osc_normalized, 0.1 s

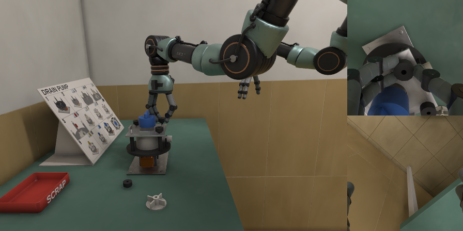R 494 -285 175, 0 0 -100, 0 100 0, 126, tips 0 -75 146, 12 74 147, -12 74 147. L 558 200 148, 0 0 -100, -97 -25 0, 16, tips 0 17 145, 12 -16 146, -12 -16 146. Base. Camera -32 699 349, 71 -66 -24, -69 -72 -3

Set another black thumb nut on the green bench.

[0.000, 0.000, 0.000, 0.000, 0.000, 0.000, -1.00, 0.000, 0.000, 0.000, 0.000, 0.000, 0.000, 0.000, 0.000, 0.000, -0.024, -0.023, 0.041, 0.000, 0.001, 0.017, 0.98, 0.000, 0.000, 0.000, 0.000, 0.000, 0.000, 0.000, 0.000, 0.000, 0.000, 0.000, 0.000]
